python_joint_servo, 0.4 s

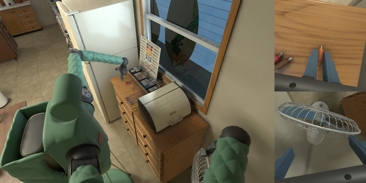R joints -18 125 26 117 122 -78 38, 621 -394 429, 0 0 -100, 0 100 0, 110. L joints 42 98 -71 91 96 -79 0, 431 868 22, -30 -3 -95, -12 99 0, 11. Torso joints 732. Base. Camera 279 -584 1142, 15 72 -68, 95 -29 -9
right.servo_j([-0.322, 2.187, 0.458, 2.046, 2.123, -1.366, 0.659])
right.gripper.move(0.110)
left.servo_j([0.734, 1.707, -1.233, 1.594, 1.669, -1.375, 0.003])
left.gripper.move(0.011)
torso.move(0.732)
base.move(0.000, 0.000, 0.000)

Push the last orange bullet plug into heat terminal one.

right.servo_j([-0.322, 2.186, 0.457, 2.047, 2.122, -1.365, 0.659])
left.servo_j([0.759, 1.731, -1.236, 1.618, 1.670, -1.369, 0.003])
left.gripper.move(0.000)
